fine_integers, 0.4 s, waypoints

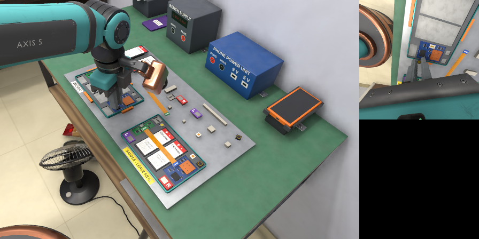R 474 324 48, 0 0 -100, 72 70 0, 11. Camera 409 -185 561, 30 59 -75, 93 -37 8
47405,32389,4789,12195,28913,-29,1116

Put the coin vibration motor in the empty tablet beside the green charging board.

48725,42404,4941,2622,31334,-2,987
